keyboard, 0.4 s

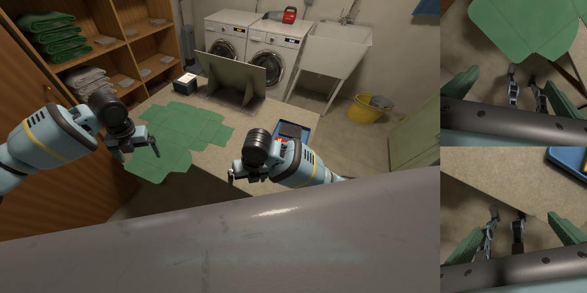R 97 544 270, 0 100 0, 98 0 18, 110. L -280 468 328, 0 100 0, 98 0 18, 110. Base. Head -10 52. Camera 637, 0 78 62, 100 0 0

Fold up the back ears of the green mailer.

B 69 65 -8.2
